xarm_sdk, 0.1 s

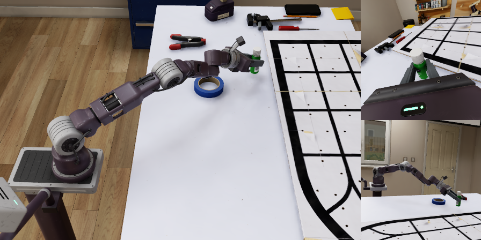R 695 519 82, 68 57 -46, 65 -76 0, 32. Camera 471 -811 1073, -4 71 -70, 100 4 -1
arm.set_servo_cartesian([695.1, 519.2, 82.1, 179.6, -62.3, 40.7])
arm.set_gripper_position(249)

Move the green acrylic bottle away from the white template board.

arm.set_servo_cartesian([675.0, 468.5, 101.1, 179.6, -62.0, 33.7])
arm.set_gripper_position(190)
